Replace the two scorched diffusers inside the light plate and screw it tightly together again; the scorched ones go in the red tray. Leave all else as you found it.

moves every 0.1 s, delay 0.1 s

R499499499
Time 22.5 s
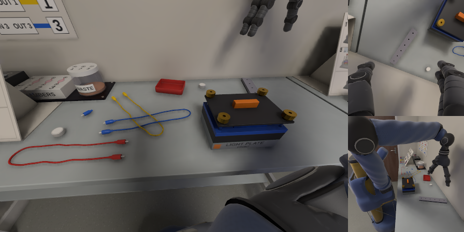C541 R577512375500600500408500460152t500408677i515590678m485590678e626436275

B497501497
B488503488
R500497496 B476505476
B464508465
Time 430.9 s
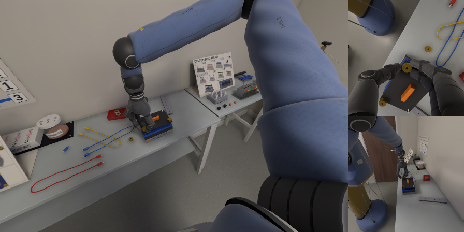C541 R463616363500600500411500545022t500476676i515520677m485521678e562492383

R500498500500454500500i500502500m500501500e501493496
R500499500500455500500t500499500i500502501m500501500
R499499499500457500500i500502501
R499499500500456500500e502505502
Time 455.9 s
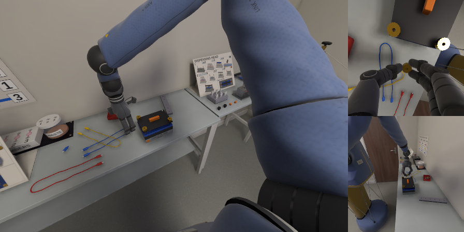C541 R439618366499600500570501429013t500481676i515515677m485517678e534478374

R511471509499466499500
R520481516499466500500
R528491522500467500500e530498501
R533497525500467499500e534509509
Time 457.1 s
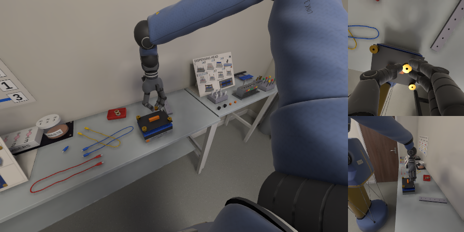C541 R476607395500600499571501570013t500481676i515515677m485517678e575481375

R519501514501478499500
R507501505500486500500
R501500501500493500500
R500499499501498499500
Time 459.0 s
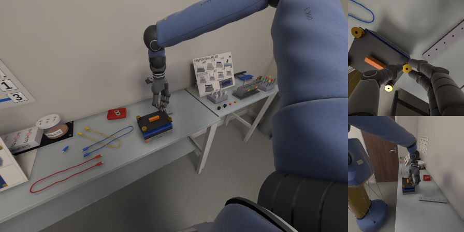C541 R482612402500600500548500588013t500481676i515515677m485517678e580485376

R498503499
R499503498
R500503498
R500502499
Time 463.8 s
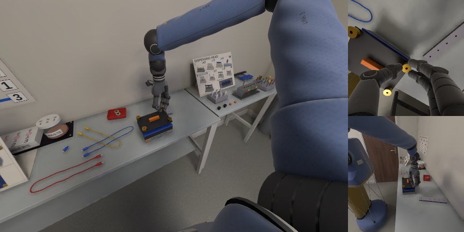C541 R482615403500600500548500588012t500480676i515514677m485516677e580488378

R499500499500522500500t500511496i500496499m500493498
R499500499500539500500t500510496
R500500499500547500500e505512505
R500500499500549500500
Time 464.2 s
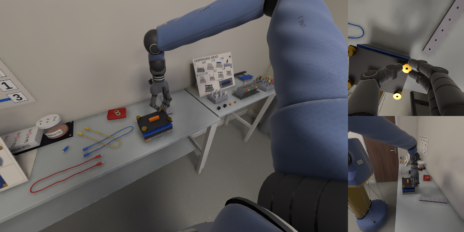C541 R481615403500600500579500561012t500481676i515515678m485516678e580491379

R499500499500548500500i500497499
R499500499500548500500m500493498e504512505
R500500499501549500500
R500500499501549500500
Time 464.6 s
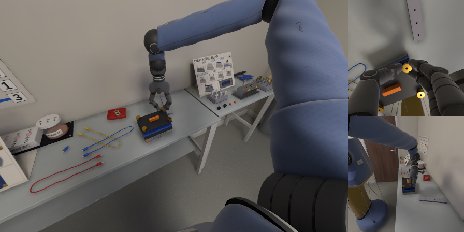C541 R481615403500600500600500492013t500481676i515515678m485516678e582495381

R500500499500548500500e505512504
R500500499500548500500
R500500499500549500500e504511504
R500500498500549500500
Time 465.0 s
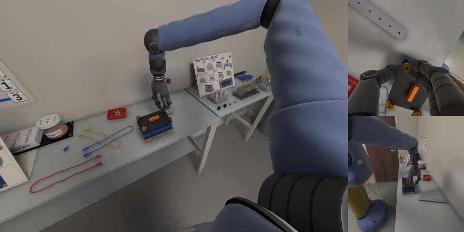C541 R482615403500600500568500427013t500481676i515515678m485516678e583499382

R500500498501549500500
R500500498501549500500e504511503
R499500498500548500500
R499500498500547500500e503510503
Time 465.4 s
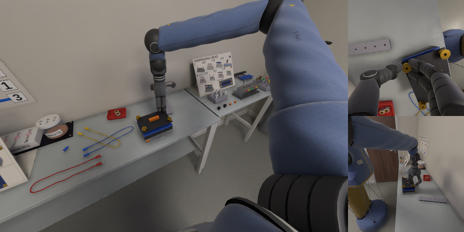C541 R482615403500600500500500400013t500480676i515515678m485516678e585503383

R499500498501547500500
R499500498501546500500e502509503
R499500498500546500500
R499500498500546500500
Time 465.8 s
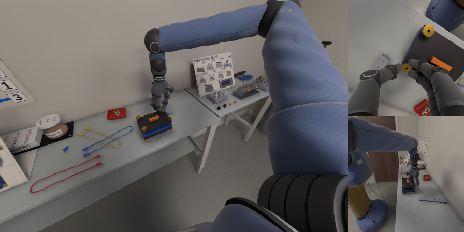C541 R482615403500600500435500424013t500480676i515515678m485516678e586507384

R499500498500545500500e501498499
R499500498500545500500e498488496
R499499498501546500500
R499499498501546500500
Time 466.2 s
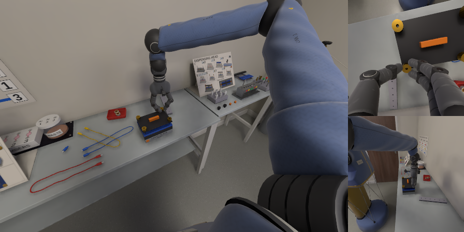C541 R482615403500600500401500483013t500480676i515515678m485516678e586505384

R499500498500546500500e501509503
R498500499500546500500
R498500498500545500500e498498500
R499500499500545500500e498490497
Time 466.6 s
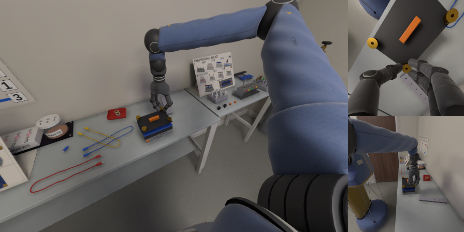C541 R482616403500600500414500551013t500480676i515515678m485516678e586508385

R499499499500545500500
R499499499500545500500t500508497m500494498e501507502
R499500499500531500500t500504499i500498500m500497499
Rt500499500i500501500m500501500e499496499
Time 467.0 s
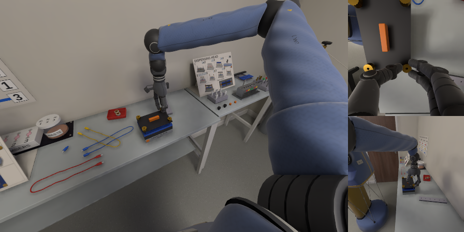C541 R482615402500600500463500593013t500480676i515515678m485516678e585506384

R499498499t500498500i500502500m500502500e498490497
R499497499500497500500t500497500i500503500m500503500e498489496
R500497499500483500500t500497500i500504500m500503500e499492497
R500497499500466500500m500503500
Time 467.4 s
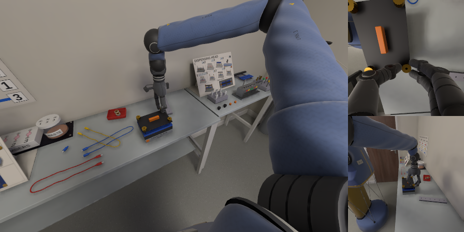C541 R482615402500600500462501593018t500477676i515517678m485519678e584502383

R500498499500456500500i500505500m500503500e499494498
R500499499500453500500
R500498499500453500500m500502500e499492497
R500498499500453500500
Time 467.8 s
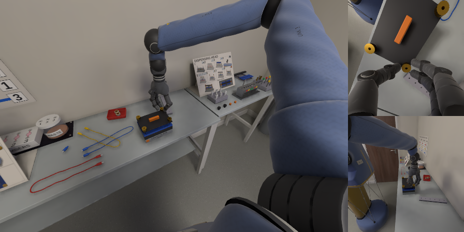C541 R482615403500600500413500549024t500476676i515522678m485522678e584499382

R499498499500454500500e498492497
R500499499500455500500
R500498500500456500500
R499498500500456500500
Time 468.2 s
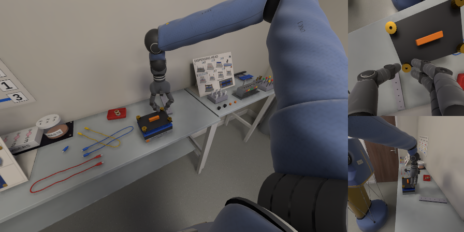C541 R482615403500600500401500489024t500476676i515523678m485523678e583495380

R499499499500455500500
R500499499500454500500
R499498499500454500500
R499498499500454500500e496493497
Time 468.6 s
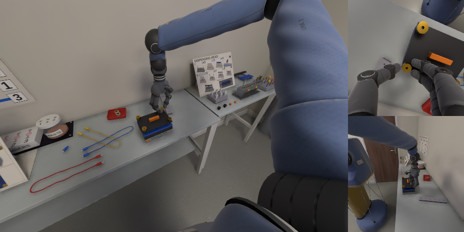C541 R482615403500600500438500422025t500476676i515523678m485523678e582493379

R499499499500453500500
R499498499501453500500e496492497
R499498499500454500500
R499498498500454500500e495492497
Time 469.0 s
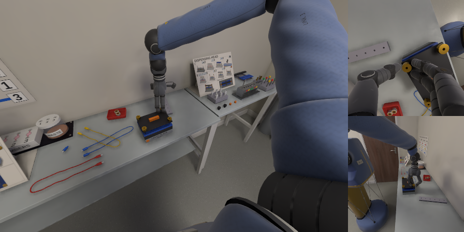C541 R482615403500600500505500400025t500476676i515523678m485523678e580489378

R499499498500453500500
R498499498500453500500e494491496
R499498499500454500500
R499498499500454500500e495490496
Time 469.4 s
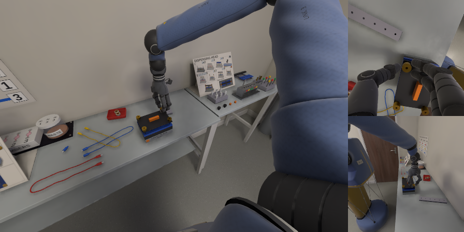C541 R481615403500600500570500428025t500476676i515523678m485523678e578484376

R499499498500453500500
R499498498500453500500
R500498498500454500500e495490494
R500498498500453500500
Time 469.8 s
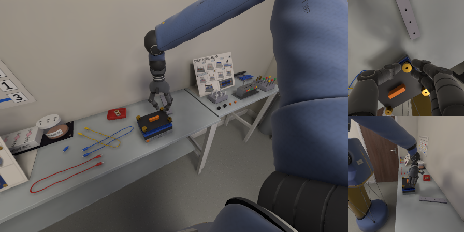C541 R481615403500600500600500492025t500476676i515523678m485523678e575480374

R499498497500452500500e493490495
R499498498500452500500
R500499498500452500500e492490494
R500499499500451500500
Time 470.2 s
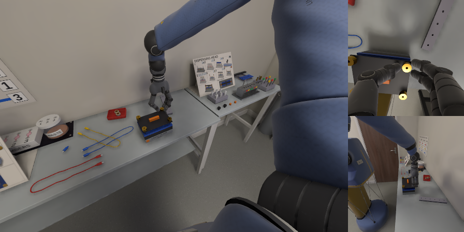C541 R481615403500600500579500562025t500476676i515523678m485523678e572474371

R500498499500451500500e491489494
R500498498500452500500
R500498498500465500500
R500498498500484500500
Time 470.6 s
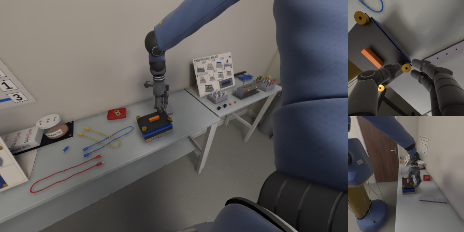C541 R482615403500600500518500598025t500476676i515523678m485523678e568468367

R500499499
hold
Ri500499500m500499500
R499499498500501500500t500504500i500495500m500495500
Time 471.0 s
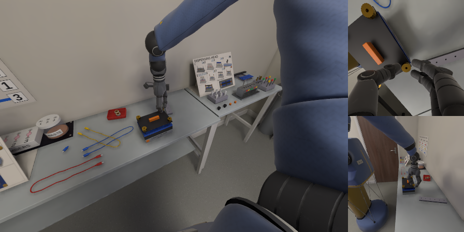C541 R482615403500600500510500599025t500476676i515523678m485523678e567467367

R499501497500502500500e503508506
R499501498500502500500t500504500i500495500m500495500e506513508
R499500499500502500500t500504500i500495500m500495500e507513508
R500498499500503500500t500499500i500495500m500499500e507512508
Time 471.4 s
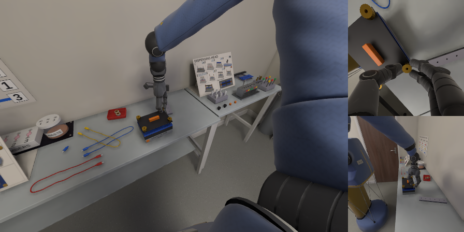C541 R482616402500600500513500599017t500479676i515518678m485519678e569470368

R499498498500503500500i500499500e507512508
R499499498500514500500t500504499i500498499m500496499e514525514
R499499499500533500500t500508498i500495498m500494498e516530516
R499500499500545500500t500509497i500494497m500492497
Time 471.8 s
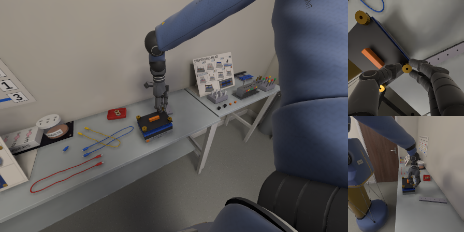C541 R482616402500600500530500595015t500480676i515516678m485519679e573476372

R498499499500548500500t500509497i500494498m500492497
R499499499500548499500i500494498m500492497
R499499499500548499500e504513507
R499499499501549500500
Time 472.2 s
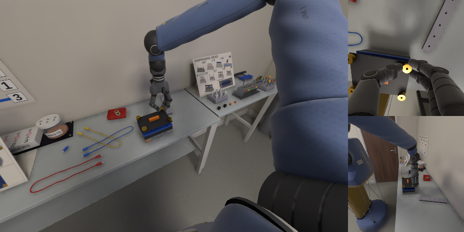C541 R481616403500600499587500550013t500481676i515515678m485518678e577484376

R499499499501548500500
R500499499500548500500e504511505
R499499499500548500500
R499499499500548500500
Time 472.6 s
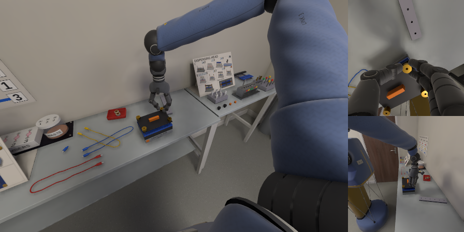C541 R481616403500600500598500478013t500481676i515515678m485518678e579489378

R500499499500548500500e505513505
R500499499500548500500
R500499499501548500500
R500499499500548500500e503512505
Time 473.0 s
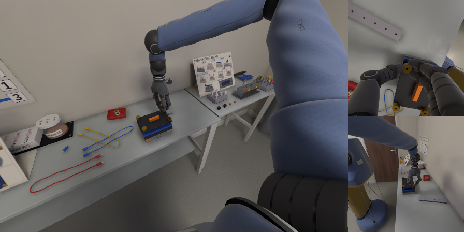C541 R482616404500600500557500418013t500481676i515515678m485518678e582494380

R500499499500548500500
R499499499500547500500
R500499498500547500500e503510503
R500499498500546500500
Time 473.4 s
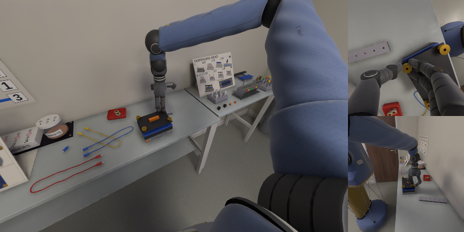C541 R482616404499600500487500401013t500481676i515515678m485518678e584499382

R499499498501546500500
R499499498500546500500e502508503
R499499498500546500500
R499499498500546500500
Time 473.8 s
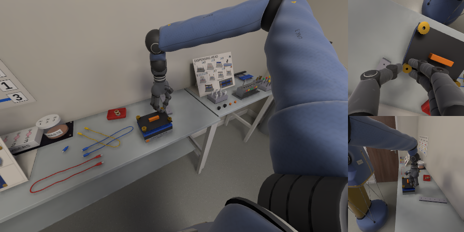C541 R482616403500600500426500433013t500481676i515515678m485518678e585502382

R499499498500546500500e503510503
R499499498500546500500
R499499498500546500500
R499499498500546500500e501509503
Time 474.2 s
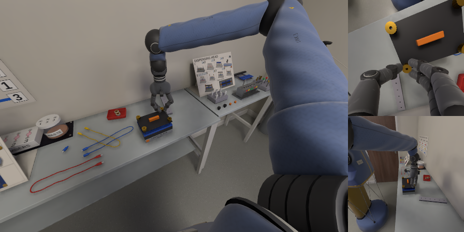C541 R482616403500600500400500498013t500481676i515515678m485518678e586505384

R499499498500546500500
R499499498501546500500
R499499498500546500500e501507502
R499499498500545500500e497493498
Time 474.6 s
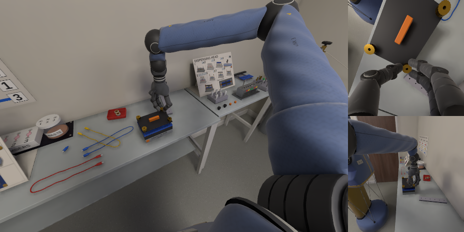C541 R482616402500600500423500564013t500481676i515515678m485518678e586509385

R499499498500541500500t500507497i500496498m500494498e496489497
R499499498500524500500t500502499i500499499m500498499
Rt500499500i500501500m500501500e498494498
R500497499500499500500t500498500i500502500m500502500e498489496
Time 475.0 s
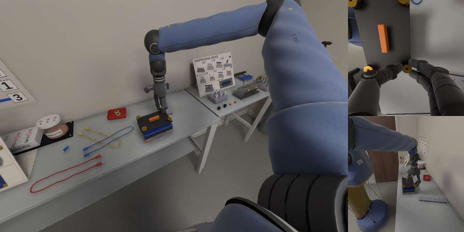C541 R482616402500600500461500592014t500481676i515516678m485519678e585506384

R500496499500494500500t500496500i500503500m500503500e498489496
R500496499500478500500t500496500i500504500m500504500e499491497
R500497499500462500500e499492497
R500499499500455500500t500499500i500503500
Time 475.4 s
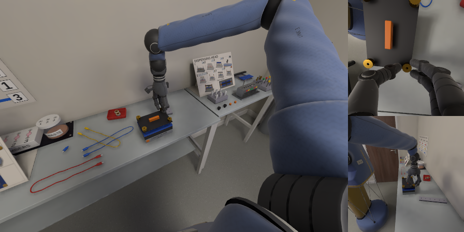C541 R482615402500600500440500580021t500477676i515519678m485522678e584500382

R501499500500453500500i500503500e499495498
R500498500500453500500
R500498499500453500500i500502500e498493497
R500499499500454500500
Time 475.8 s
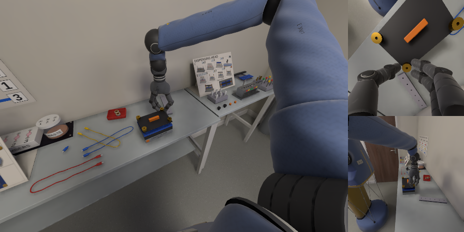C541 R482615403500600500402500521024t500476676i515522678m485523678e583497381

R499498500500455500500
R500498500500456500500
R499499500500456500500
R499499500500455500500
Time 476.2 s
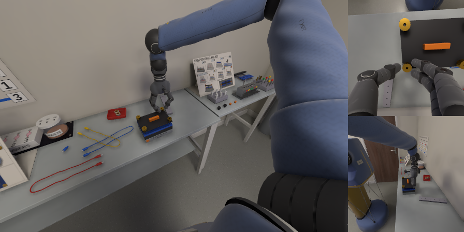C541 R483615403500600500412500453025t500476676i515523678m485523678e583494380

R499498499500454500500
R498498499500454500500e497492497
R498498499501454500500
R498498499501453500500e496491497
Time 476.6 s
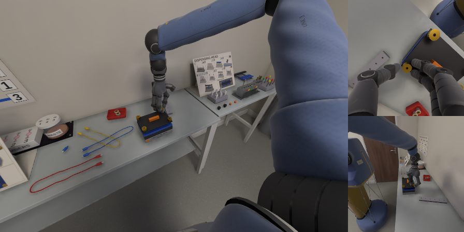C541 R482615403500600500464500407025t500476676i515523678m485523678e581491378

R499499499500453500500
R499498499500454500500e495491496
R499499499500454500500
R498498498500453500500
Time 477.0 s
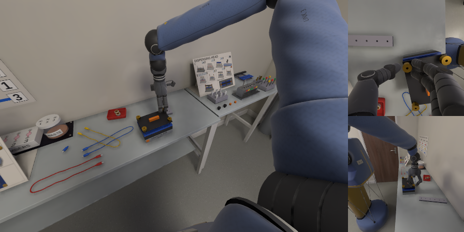C541 R482615404500600500534500406025t500476676i515523678m485523678e579486377

R498498498500453500500e493490496
R499498498500453500500
R499498498500452500500
R499499498500452500500e493490495
